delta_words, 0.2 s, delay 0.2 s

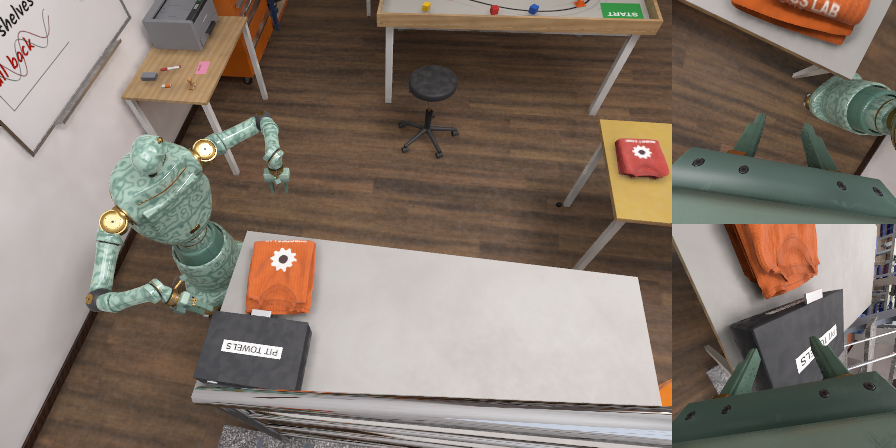R -658 1575 615, 70 70 -12, 69 -71 -10, 70. L -405 1590 1195, -6 99 -15, -100 -6 3, 51. Base. Camera 1766, -8 85 53, 100 9 0

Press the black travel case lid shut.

R left 70 up 19 away 18 tipaway 0 L right 0 B500500500
